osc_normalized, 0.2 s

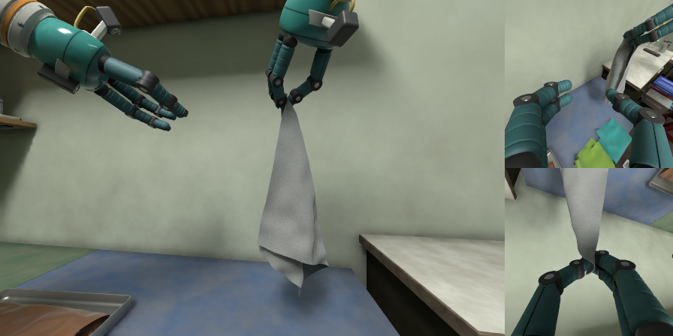R 515 2 1233, 67 31 -67, -42 91 0, 0, tips 0 -3 145, 12 1 146, -12 5 149. L 462 189 1204, 68 -60 -42, -66 -75 -1, 50, tips 0 34 146, 12 -33 147, -12 -33 147. Base. Head 9 0. Camera 197 13 1117, 99 15 0, 15 -99 0

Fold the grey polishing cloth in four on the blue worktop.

[0.000, 0.000, 0.000, 0.000, 0.000, 0.000, 1.00, 0.000, 0.000, 0.000, 0.000, 0.000, 0.000, 0.000, 0.000, 0.000, 0.000, 0.000, 0.000, 0.000, 0.000, 0.000, 0.21, 0.000, 0.000, 0.000, 0.000, 0.000, 0.000, 0.000, 0.000, 0.000, 0.000, 0.000, 0.000, 0.000, 0.000]
